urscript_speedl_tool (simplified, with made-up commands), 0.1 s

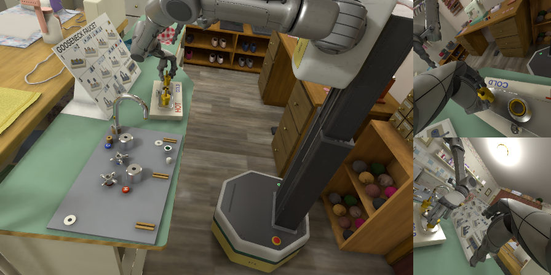R -132 449 1217, -40 79 -47, -52 -62 -59, 104, tips 9 -10 133, 25 112 135, 6 113 135, -11 113 131. L -110 557 1028, -1 100 1, -62 0 -79, 30, tips 15 -27 134, 25 -73 135, 6 -73 135, -12 -47 60. Base. Camera 1479, 8 66 75, 99 -12 0

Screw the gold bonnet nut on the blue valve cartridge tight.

right: speedl(in_tool([0.000, 0.000, 0.000, 0.00, 0.00, 0.00]), a=5)
right: rq_move(0)
right: set_thumb([0.000, 0.000, 0.000])
right: set_index([0.000, 0.000, 0.000])
right: set_middle([0.000, 0.000, 0.000])
right: set_ring([0.000, 0.000, 0.000])
left: speedl(in_tool([0.010, 0.002, -0.002, 0.00, 0.01, 1.47]), a=5)
left: rq_move(219)
left: set_thumb([-0.001, -0.006, 0.010])
left: set_index([0.006, -0.005, 0.011])
left: set_middle([-0.002, -0.015, 0.008])
left: set_ring([0.000, 0.000, 0.000])
set_base([0.000, 0.000, 0.00])
